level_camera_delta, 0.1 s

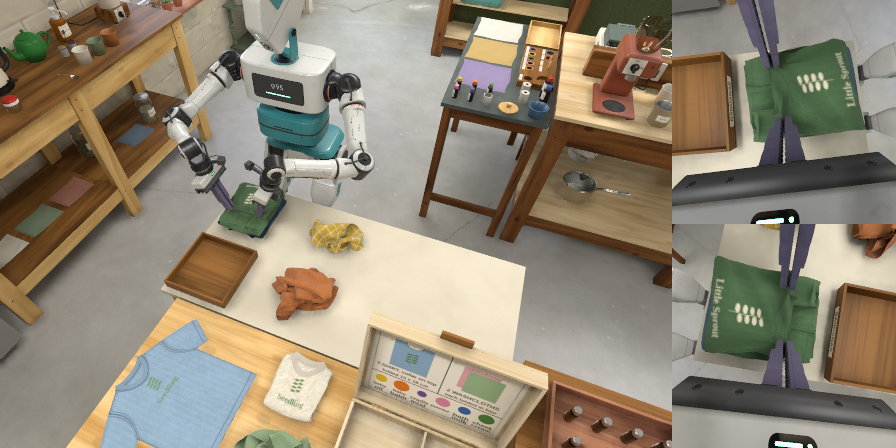R -389 1135 1043, 32 94 -11, -34 0 -94, 6. L -272 1133 1010, -32 94 11, 33 0 94, 5. Base. Camera 2018, 0 76 64, 100 0 0

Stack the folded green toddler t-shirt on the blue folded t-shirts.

R499500497500500500501 L499500497500500500501 B500500500
